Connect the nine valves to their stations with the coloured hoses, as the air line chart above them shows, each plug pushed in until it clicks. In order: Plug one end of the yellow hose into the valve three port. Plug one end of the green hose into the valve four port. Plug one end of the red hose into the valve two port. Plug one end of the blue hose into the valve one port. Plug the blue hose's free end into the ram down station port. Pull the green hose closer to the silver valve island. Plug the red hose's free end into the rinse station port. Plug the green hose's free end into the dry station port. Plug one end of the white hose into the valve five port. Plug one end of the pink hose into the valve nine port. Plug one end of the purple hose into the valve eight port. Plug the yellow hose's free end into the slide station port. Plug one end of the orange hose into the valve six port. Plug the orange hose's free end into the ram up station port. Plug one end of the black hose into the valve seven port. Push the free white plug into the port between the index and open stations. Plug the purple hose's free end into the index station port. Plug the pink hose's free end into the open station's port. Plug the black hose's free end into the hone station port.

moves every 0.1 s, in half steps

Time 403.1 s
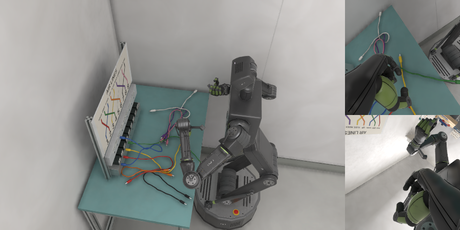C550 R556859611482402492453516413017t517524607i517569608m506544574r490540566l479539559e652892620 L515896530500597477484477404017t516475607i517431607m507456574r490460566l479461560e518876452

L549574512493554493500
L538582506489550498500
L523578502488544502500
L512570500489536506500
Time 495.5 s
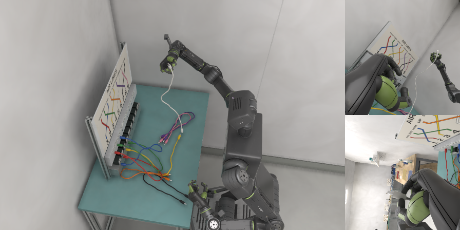C550 R490793570530470410418540459003t517533607i519556608m507545562r490543556l478542551e555847614 L524875450510490599587549496017t517475606i517431608m506456575r490460566l479461559e614894402

hold
hold
hold
R504496497
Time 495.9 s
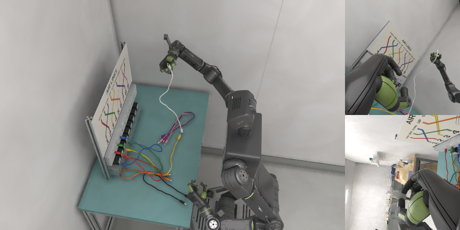C550 R490793570530470410418540459003t517533607i519556608m507545562r490543556l478542551e554847614 L525875451511490599587549496017t517475606i517431608m506456575r490460566l479461559e614894402

R500498498
hold
hold
hold
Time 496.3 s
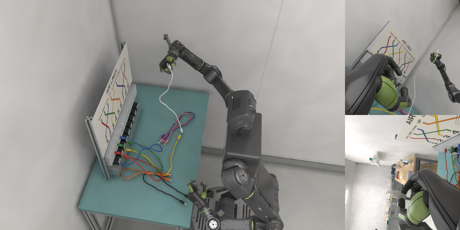C550 R490793570530470410418540459003t517533607i519556608m507545562r490543556l478542551e554847614 L524875451510490599587549496017t517475606i517431608m506456575r490460566l479461559e614894402

hold
hold
hold
hold
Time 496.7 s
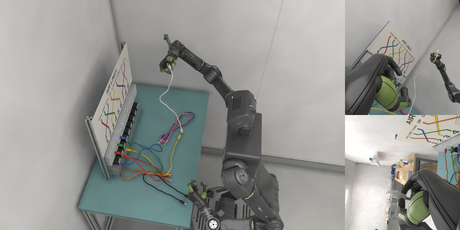C550 R490793570530470410418540459003t517533607i519556608m507545562r490543556l478542551e554847614 L524875451510490599587549496017t517475606i517431608m506456575r490460566l479461559e614894402

hold
hold
hold
R501498494
